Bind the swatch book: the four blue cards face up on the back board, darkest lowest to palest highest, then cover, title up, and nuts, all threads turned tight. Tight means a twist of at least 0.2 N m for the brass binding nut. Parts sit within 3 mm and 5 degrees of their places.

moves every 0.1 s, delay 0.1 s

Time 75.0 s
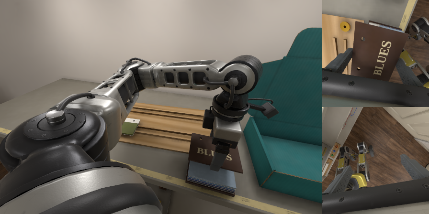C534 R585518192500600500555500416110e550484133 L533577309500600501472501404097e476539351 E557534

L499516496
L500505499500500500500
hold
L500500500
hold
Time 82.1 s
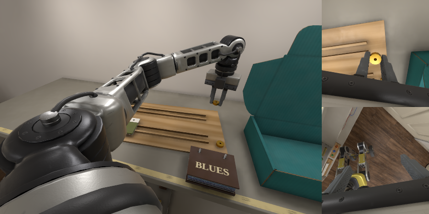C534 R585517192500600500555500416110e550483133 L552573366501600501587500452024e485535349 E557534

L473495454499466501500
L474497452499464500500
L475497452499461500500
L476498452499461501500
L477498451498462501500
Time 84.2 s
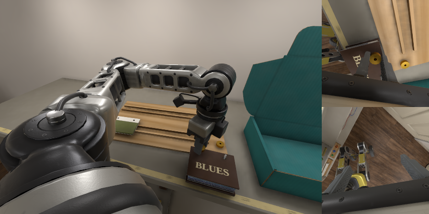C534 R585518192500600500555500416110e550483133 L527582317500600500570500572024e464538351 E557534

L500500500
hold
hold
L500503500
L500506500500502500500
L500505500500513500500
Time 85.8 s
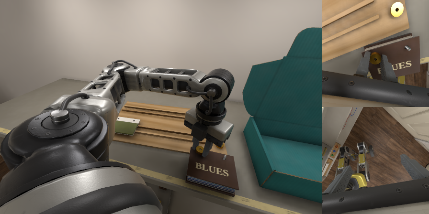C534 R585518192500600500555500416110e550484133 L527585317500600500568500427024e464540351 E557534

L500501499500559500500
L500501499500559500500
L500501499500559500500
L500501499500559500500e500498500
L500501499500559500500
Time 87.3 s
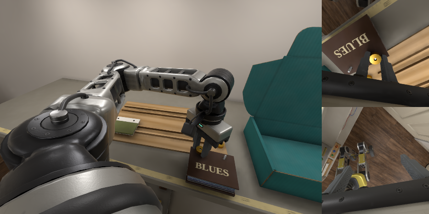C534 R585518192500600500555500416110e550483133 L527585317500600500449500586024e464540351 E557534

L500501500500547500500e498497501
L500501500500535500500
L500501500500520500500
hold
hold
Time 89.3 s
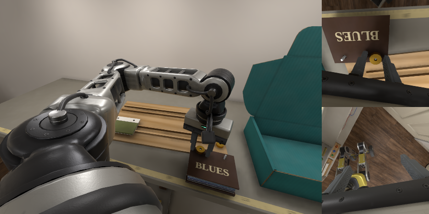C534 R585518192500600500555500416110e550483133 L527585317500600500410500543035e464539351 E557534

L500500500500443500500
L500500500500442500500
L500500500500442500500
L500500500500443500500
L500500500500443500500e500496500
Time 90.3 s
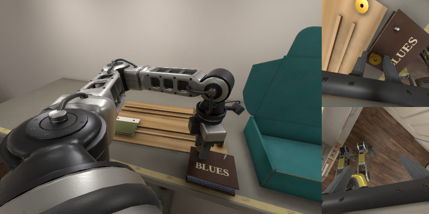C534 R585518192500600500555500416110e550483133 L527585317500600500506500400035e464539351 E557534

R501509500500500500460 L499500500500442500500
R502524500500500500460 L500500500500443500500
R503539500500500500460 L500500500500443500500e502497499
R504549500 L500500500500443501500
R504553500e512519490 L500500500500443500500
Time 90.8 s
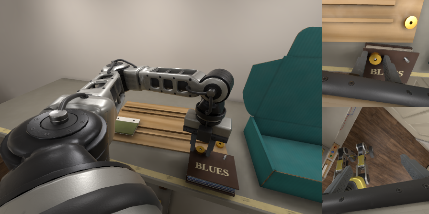C534 R586531192500600500555500416110e552487130 L527585317500600500595500469035e464539351 E557534

R504554501e512518493 L500500500500443500500
R504553501500500500460e514517494 L500500500500448500500
R505554501500500500460e515516495 L500500500500459500500
R504542500500500499473e515519496 L500500499500474500500
R501519500e513523494 L500500500500488500500
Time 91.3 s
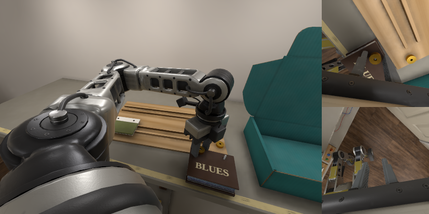C534 R588560192499600500555500416017e560497127 L527585317500600500582500557035e464539351 E557534

Re512525493
Re512526494
Re512526496
R503510501501500500500e512527497 L500500500500500501485
R507532504502499499500e512529498 L500500500
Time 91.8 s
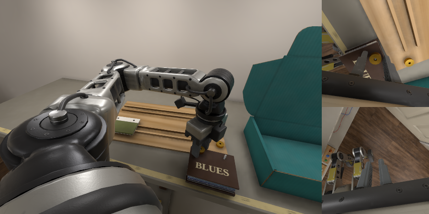C534 R589563193501600500555500416016e567511124 L527585317500600500579500562035e464539351 E557534

R511548508503497498500e512528500 L500500500500507500500
R515551513506495495500e509527500 L500500500500519500500
R515550518508493493500 L500500500500533500500
R512549522509492493500 L500500500500546500500
R507544528510492493500 L500500500500554500500
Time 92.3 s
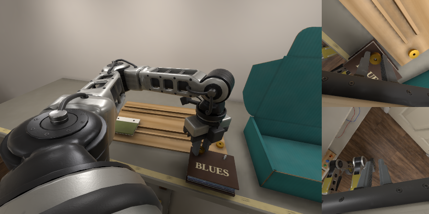C534 R595589199507599510562504422016e573527124 L527585317500600500596500529024e464539351 E557534

R502534539510492492500e510563513 L500500500500557500500
R497520549509493493500e512573525 L500500500500557500500e501497501
R495504554508493493500 L500500500500557500500
R492494555508494494500 L500500500500558500500
R488489555508494494500 L499500500500558500500
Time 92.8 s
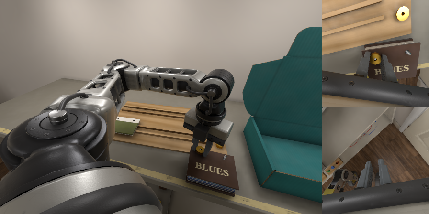C534 R595601224517594529573508432016e580560135 L527585317500600500571500429024e464539351 E557534

R484487554507494494500 L500500500500557500500
R480487552508494494500 L500501500500557500500
R477487550508494494500 L500501500500557500500
R474486547508494495500e504519551 L500501500500557500500e500497500
R470485545508493495500 L500501500500558500500
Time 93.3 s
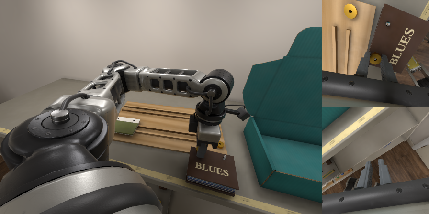C534 R584594252523587544581508442016e587578163 L527585317500600500470500405024e464540351 E557534

R466485543508493494500e506503547 L500501500500558500500
R463484540508493494500e509493546 L500501500500557500500
R461484537508493494500e510485545 L500501500500557500500
R458483533509493494500e511478546 L500501500500557500500
R456482529509493495500e509473547 L500501500500558500500
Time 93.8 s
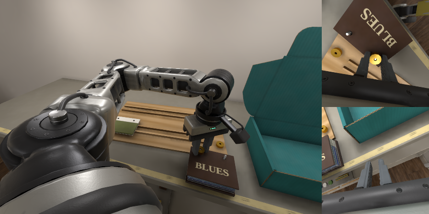C534 R564585275525576560589506454016e590578190 L527585317500600500401500483024e464539351 E557534

R453481524508493495500e504468551 L500501500500558500500
R452480521508493494500e499463554 L500501500500557500500
R452480518508493494500e493460554 L500501500500557500500
R452481517508493494500e487457553 L500501500500557500500
R461489519507494495500e486457543 L500501500500558500500
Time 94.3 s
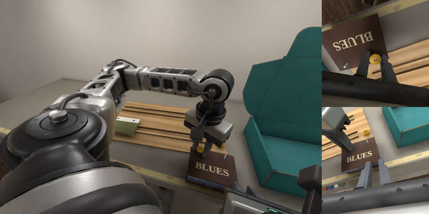C534 R538574287525562574594502467016e591559219 L527585317500600500440500580024e464539351 E557534

R480507524504496498500e490469524 L500501500500558500500
R497519526e496478510 L500501500500552500500
R505521524e499489503 L500501500500542500500
R505516517500499500500e500499500 L500501500500529500500
R503508507e500502499 L500501500500513500500
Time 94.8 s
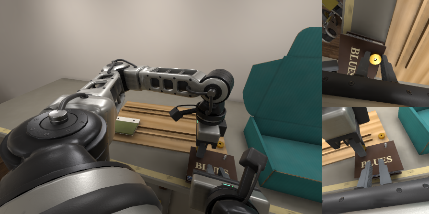C534 R531580299524557578596500471016e586544232 L527585317500600500528500596024e464539351 E557534

L500501500500503500500
R501500500
hold
R500502500 L500501500500499500511
R500507500
R500509501500501501500 L500500500500494500500
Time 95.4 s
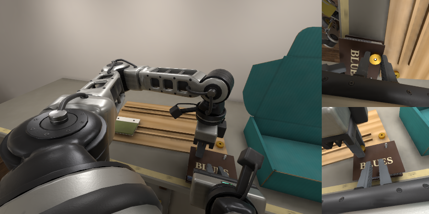C534 R531581300523557579596500472016e586544232 L527585317500600500534500594030e464539351 E557534

R500508501 L500500500500481500500
R500507500500500500500 L500500500500467500500
R500506500 L500500500500454500500
R500505499 L501500500500446500500
R500505499 L501500500500443500500
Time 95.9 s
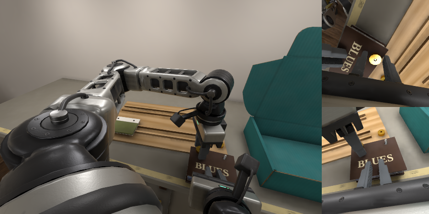C534 R531585301524557579596501471016e586546232 L527586317500600500488500599035e464540351 E557534

L500500500500442500500e500497500
L500500500500442500500
L500499501500443500500
L500500501500443500500
L500500500500443500500
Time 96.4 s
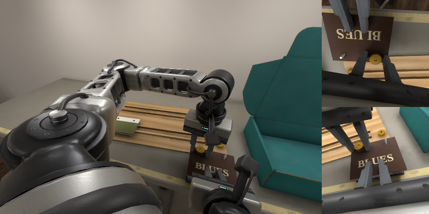C534 R531585301524556579596501471016e586546232 L527585317500600500406500535035e464539351 E557534

L500500500500443500500
L500500500500443500500
L500500500500442500500e500498500
L500500500500442500500
L500500501500443500500
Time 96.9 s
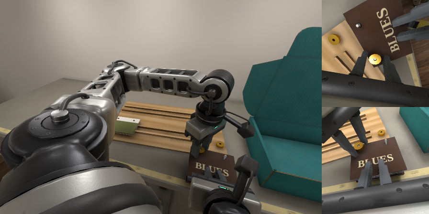C534 R531585301524556579596501471016e586546232 L527585317500600500426500433035e464540351 E557534

L500501501500443500500
L501500500500443500500
L501500500500443500500e501498500
L500500500500443500500
L500500501500442500500
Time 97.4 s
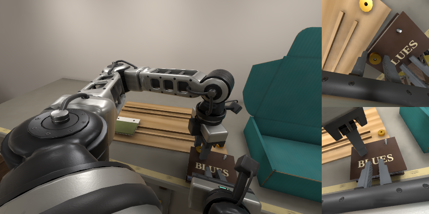C534 R531585301524556579596501471016e586546232 L527586317500600500525500403035e464540351 E557534

L500501500500442500500
L500500500500443500500
L500500500500443500500e500498500
L500500500500443500500
L500500501500443500500
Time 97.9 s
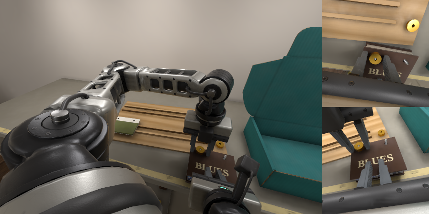C534 R531585301524556579596501471016e586546232 L527586317500600500598500478035e464540351 E557534

L500500501500448500500
L500500500500458500500
L500501500500472500485
L501501500500487501500
Le501497501
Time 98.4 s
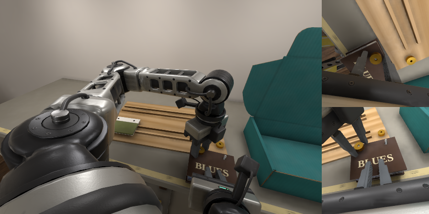C534 R531585301524556579596501471016e586547232 L527586317501600500581499559027e464540351 E557534

hold
L500500500500506500500
L500500500499519500500
L500500500499533500500
L500500500500546500500
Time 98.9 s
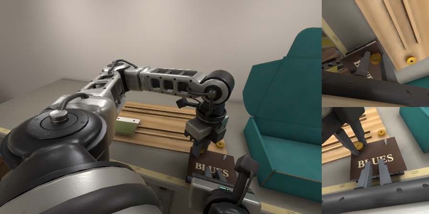C534 R531585301524556579596501471016e586547232 L527586317500600500586500551025e464539351 E557534

L500500500500554500500
L501500500500557500500
L501500500500558500500e499499501
L501500500500557500500
L500500500500557500500
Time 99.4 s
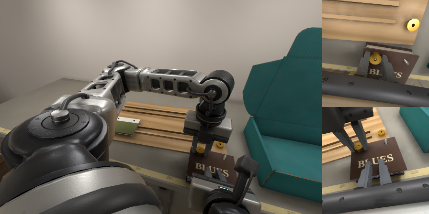C534 R531585301524556579596501471016e586547232 L527586317500600500589500455025e464540351 E557534

L500500500500558500500
L501500500500558500500
L501500500500557500500e499496501
L501500500500557500500
L501500500500557500500
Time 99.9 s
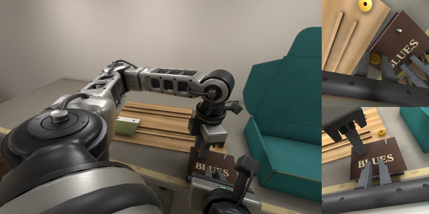C534 R531584301524556579596501471016e586546232 L527585317500600500502500400025e464539351 E557534

L501500500499557500500
L501500500499558500500
L500500500500558500500
L500501500500557500500
L500501500500557500500e499498500
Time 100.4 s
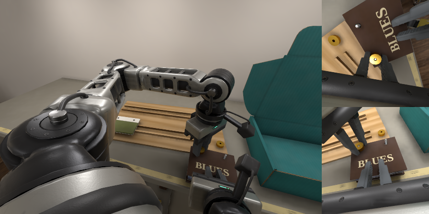C534 R531584301524556579596501471016e586546232 L527585317500600500412500453025e464539351 E557534

L500501500500557500500
L500501500500557500500
L500501500500558500500
L500501500500558500500
L500501500500557501500
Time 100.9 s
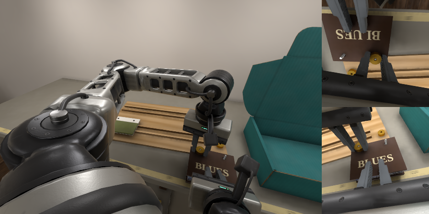C534 R531585301524556579596501471016e586546232 L527586317500600500417500556025e464540351 E557534

L500501500500557501500e502498500
L500501500500557500500
L500501500500553500500
L500501500500543500500
L500501500500528500500
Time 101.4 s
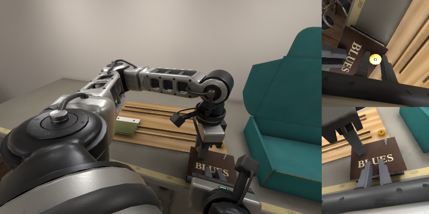C534 R531585301524556579596501471016e586546232 L527586317500600500509500600025e464539351 E557534

L500501500500513500500
hold
hold
L500501500500499500511
hold
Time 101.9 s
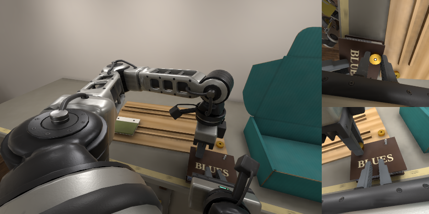C534 R531585301524556579596501471016e586546232 L527586317500600500535500594025e464540351 E557534

hold
L501500501500500500500
L501499501500499500500
L500499501500488500500
L500500500500474500500
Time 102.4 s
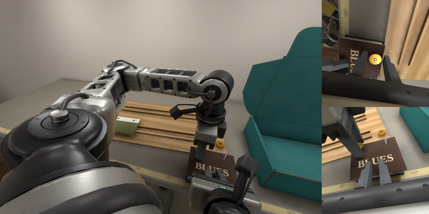C534 R531585301524556579596501471016e586546232 L527586317500600500531500595036e464540351 E557534

L500501500500460500500
L500500500500449500500e501496500
L500500500500444500500
L500500501500442500500
L500501500499442500500
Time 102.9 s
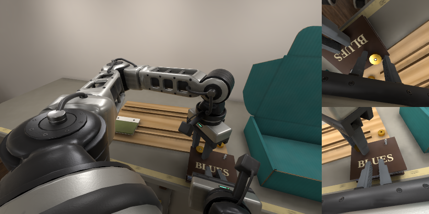C534 R531584301524556579596501471016e586546232 L527585317500600500447500585036e464538351 E557534

L501500500499443500500
L500500500500443500500
L500501500500443500500
L500501500500443500500e500497500
L500500501500443500500
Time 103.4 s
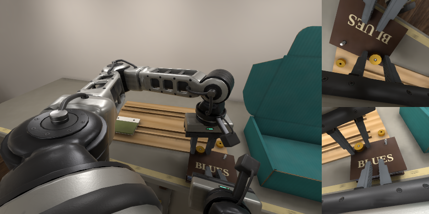C534 R531584301524556579596501471016e586546232 L527585317500600500400500492036e464539351 E557534

L500500501500443500500
R500505500 L500500500500442500500
L501500500500442500500
L500500500500443500500
L500501500500443500500
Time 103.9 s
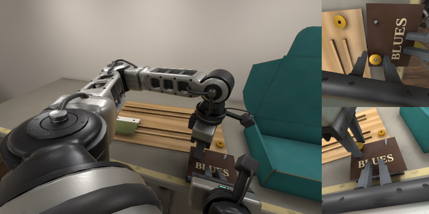C534 R531584301524556579596501471016e586546232 L527585317500600500461500408036e464539351 E557534

L500501500500443500500e500497500
L500500501500443500500
L500500501500443500500
L500500500500443500500
L500500500500442500500
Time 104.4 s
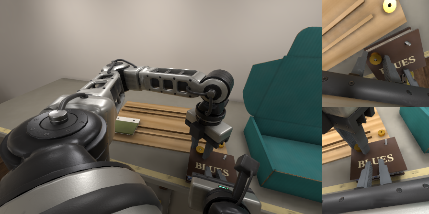C534 R531585301524556579596501471016e586546232 L527586317500600500564500423036e464539351 E557534

L500500500500442500500
L500500500500443500500
L501500500500443500500e501499500
L501501501500444500500
L500501501500453500500
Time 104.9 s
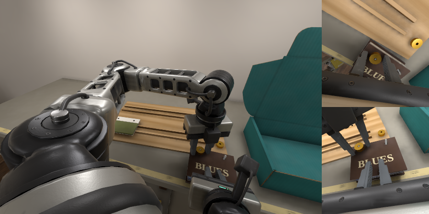C534 R531585301524556579596500471016e586547232 L527586317500600500598500521036e464540351 E557534

L500500500500464500485
L500500500500479500500
hold
hold
L500501500500502500500
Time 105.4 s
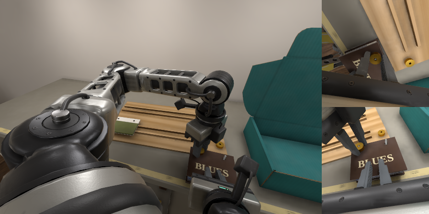C534 R531585301524556579596501471016e586547232 L527586317500600500579500562025e464540351 E557534

L500501500500512500500
L500501500500526500500
L500501500500540500500e500497500
L500501501500551501500
L500501501500556501500
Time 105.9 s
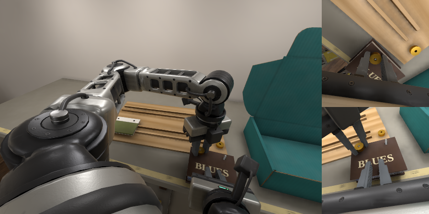C534 R531585301524556579596501471016e586546232 L527586317500600500598500519025e464540351 E557534

L500501501500557500500
L500501500500557500500
L500501500500558500500
L501501500500558500500e501498500
L501501500500557500500
